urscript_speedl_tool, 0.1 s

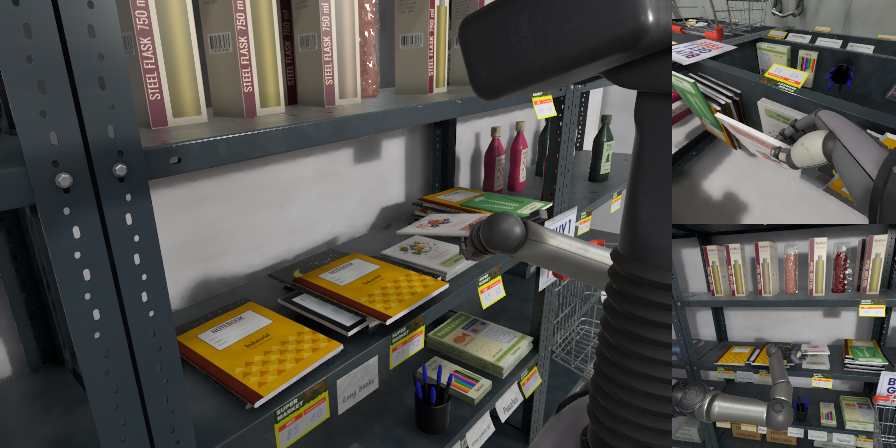R 266 336 911, -3 -19 98, -1 98 19, 4, tips 12 36 104, 17 51 105, 3 54 104, -10 56 101. Base. Camera 459, -2 32 95, 100 5 0

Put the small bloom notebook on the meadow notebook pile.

speedl(in_tool([0.000, 0.125, -0.017, -0.38, 0.01, -0.06]), a=5)
rq_move(255)
set_thumb([0.000, 0.000, 0.000])
set_index([0.000, 0.000, 0.000])
set_middle([0.000, 0.000, 0.000])
set_ring([0.000, 0.000, 0.000])
set_base([0.000, 0.000, 0.00])
